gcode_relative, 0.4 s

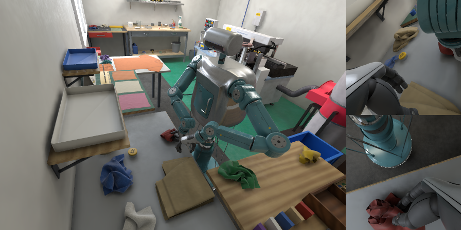R 337 23 35, 40 -77 -50, -23 44 -87, 5, tips 14 33 126, 22 51 125, 5 54 125. L 365 265 143, 0 0 -100, -88 48 0, 45, tips 15 -17 124, 21 -77 126, 4 -77 125. Base. Camera 721 805 860, -34 -73 -59, -92 37 7

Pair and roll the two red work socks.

T1 G91 G1 X-1.4 Y2.0 Z-0.3 A1.3 B0.8 C0.0 S0.0
T1 M100 (thumb) -1.0 -5.9 4.1
T1 M100 (index) 1.4 5.3 2.8
T1 M100 (middle) -0.4 3.2 1.1
T2 G91 G1 X0.0 Y0.0 Z0.0 A0.0 B0.0 C0.0 S45.0
